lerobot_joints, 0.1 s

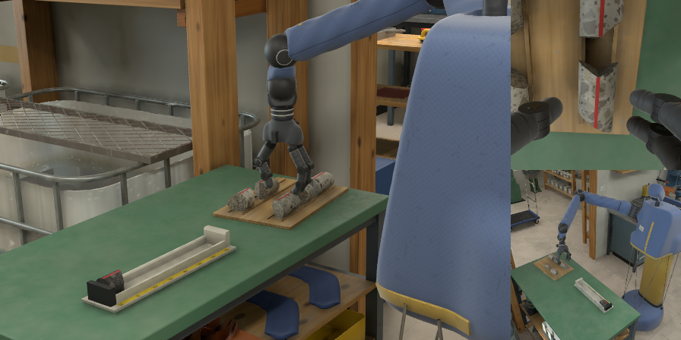R joints 111 44 -127 94 -67 13 -52, 815 -380 946, 0 0 -100, -98 -18 0, 66, tips 0 -45 177, 15 43 178, -15 44 178. Torso joints 728. Base. Camera -567 1261 1644, 64 -71 -29, -75 -66 -3
{"j1.pos": 110.8, "j2.pos": 43.6, "j3.pos": -127.3, "j4.pos": 93.8, "j5.pos": -66.6, "j6.pos": 13.2, "j7.pos": -52.4, "grip.pos": 44, "thumb_x.pos": 0.0, "thumb_y.pos": -45.2, "thumb_z.pos": 176.7, "index_x.pos": 15.2, "index_y.pos": 43.5, "index_z.pos": 178.3, "middle_x.pos": -15.2, "middle_y.pos": 44.0, "middle_z.pos": 178.4, "t1.pos": 727.9, "forward.pos": 0.0, "left.pos": 0.0, "turn_left.pos": 0.0}

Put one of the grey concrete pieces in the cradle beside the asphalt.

{"j1.pos": 110.0, "j2.pos": 43.6, "j3.pos": -127.3, "j4.pos": 93.7, "j5.pos": -66.0, "j6.pos": 12.7, "j7.pos": -52.5, "grip.pos": 35, "thumb_x.pos": 0.0, "thumb_y.pos": -39.5, "thumb_z.pos": 176.2, "index_x.pos": 15.2, "index_y.pos": 38.7, "index_z.pos": 177.8, "middle_x.pos": -15.2, "middle_y.pos": 39.3, "middle_z.pos": 177.9, "t1.pos": 727.8, "forward.pos": 0.0, "left.pos": 0.0, "turn_left.pos": 0.0}
